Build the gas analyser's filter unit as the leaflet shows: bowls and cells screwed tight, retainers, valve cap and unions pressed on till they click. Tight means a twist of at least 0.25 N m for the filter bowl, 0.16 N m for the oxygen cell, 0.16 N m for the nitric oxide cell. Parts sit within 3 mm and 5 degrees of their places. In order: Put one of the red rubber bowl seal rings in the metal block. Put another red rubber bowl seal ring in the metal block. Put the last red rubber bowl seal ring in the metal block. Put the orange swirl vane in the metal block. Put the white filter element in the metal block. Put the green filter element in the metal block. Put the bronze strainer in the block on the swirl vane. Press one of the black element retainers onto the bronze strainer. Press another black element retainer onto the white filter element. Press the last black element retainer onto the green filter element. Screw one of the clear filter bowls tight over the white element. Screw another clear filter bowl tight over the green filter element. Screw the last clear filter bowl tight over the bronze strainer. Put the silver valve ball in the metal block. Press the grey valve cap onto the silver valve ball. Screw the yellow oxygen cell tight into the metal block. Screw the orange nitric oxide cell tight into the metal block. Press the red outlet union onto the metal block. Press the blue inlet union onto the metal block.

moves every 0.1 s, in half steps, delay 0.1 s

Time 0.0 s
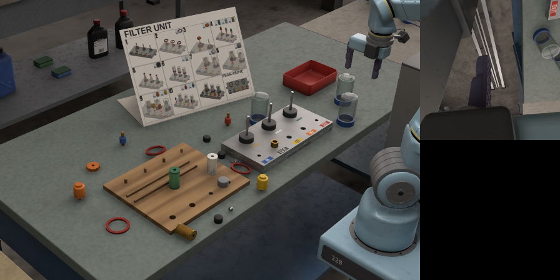C533 R611698637500600500427500568072e651630568

hold
B501500496
B503500485
B507500471
B510500456
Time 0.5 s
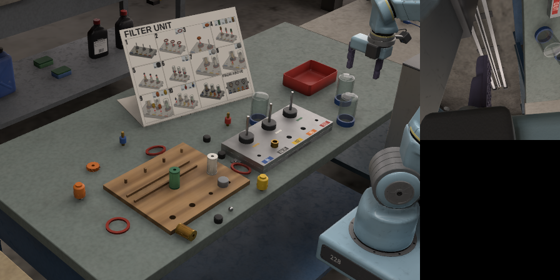C533 R612698637500600500429500570072e650630567

B513501445
B515501436
B517502430
B517503427
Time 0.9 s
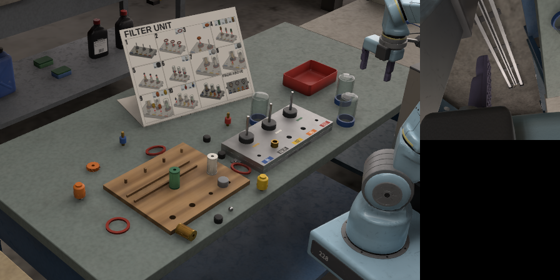C533 R620698634500600500442500581072e646630559

B517504428
B516505431
B514505438
B511504448
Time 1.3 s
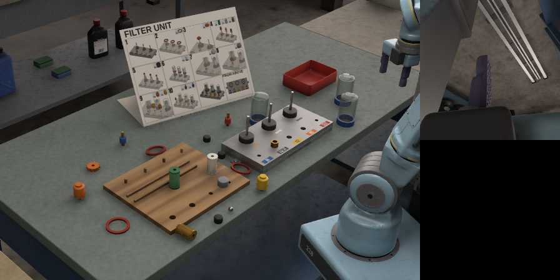C533 R629698627500600500460500592072e638630549

B508504460
B505503474
B502501489
hold
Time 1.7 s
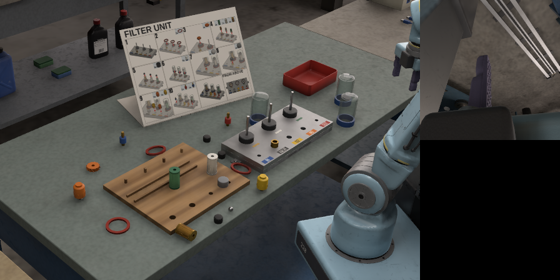C533 R633698623500600500471500596072e633630543

hold
hold
hold
hold
R489500500500498500500
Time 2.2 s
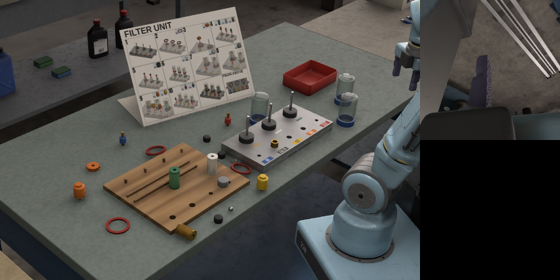C533 R633698623500600500470500596072e633630543

R471500499501494497500
R436500497502488495500
R406500497504484494500
R387500498506480493500
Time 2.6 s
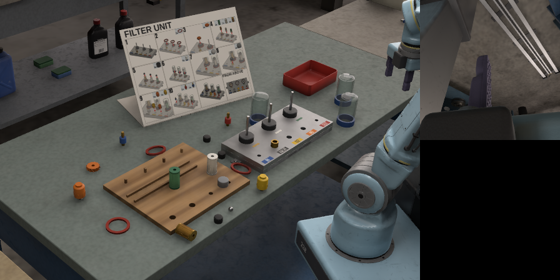C533 R626698623502600500466500594072e632630542

R378504497508478493500
R376526496508478493500
R372552497506478493500
R370580498507478495500
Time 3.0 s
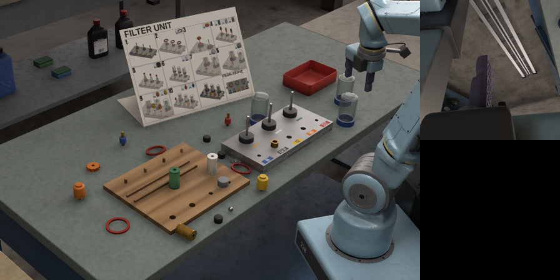C533 R601701621507600506452498587072e629628545

R372596497509476494500
R374602497509478494500
R373604499507478495500
R373604499507478497500
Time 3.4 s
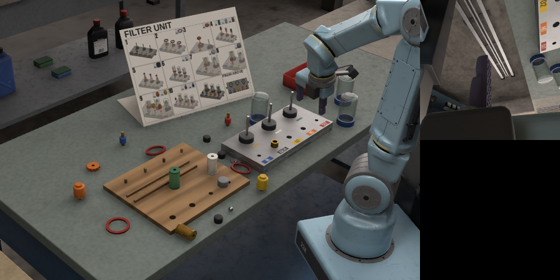C533 R573720620511598513437497578072e608624558

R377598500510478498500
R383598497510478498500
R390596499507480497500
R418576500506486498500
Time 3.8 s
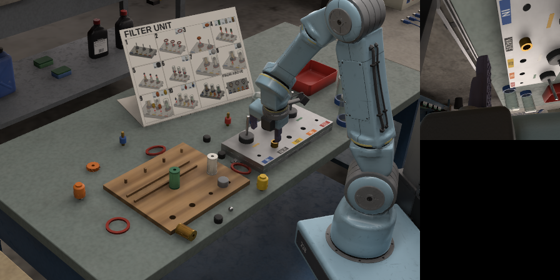C533 R547742619512597521425495566072e572628568

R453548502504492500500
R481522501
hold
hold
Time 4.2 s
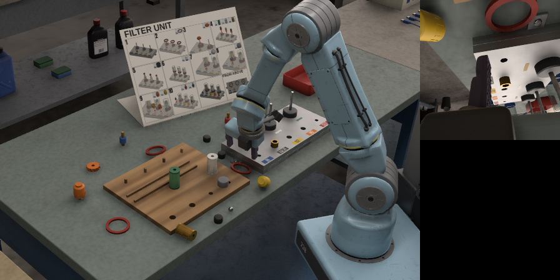C533 R535754619511596525421494561072e555635571

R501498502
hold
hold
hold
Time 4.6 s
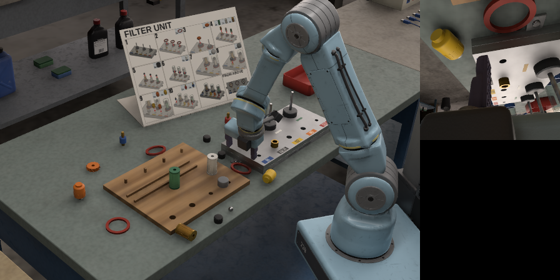C533 R535754619511596525421494561072e555635571

R501510497
R503524497
R501546497
R498562501
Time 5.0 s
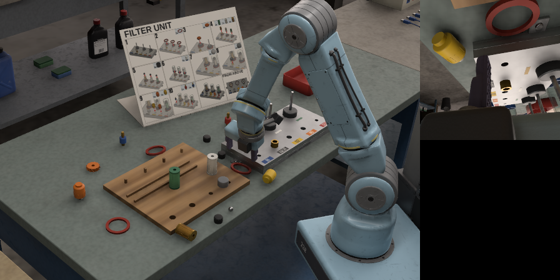C533 R535756618511596525421494561072e553636571

R496552501
R497532503
R499514503
R498504501
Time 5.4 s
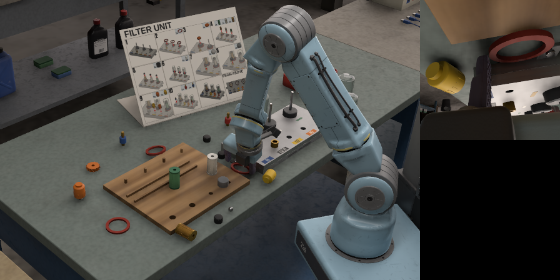C533 R535767619511596525421494561072e543643575

hold
R502500499500500500494
R500500500
hold
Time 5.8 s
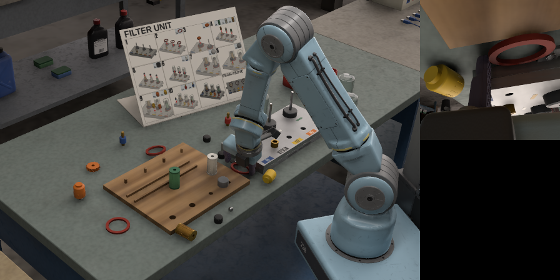C533 R534767619511596525421493561072e543643575

hold
R500500500500500500484
hold
hold
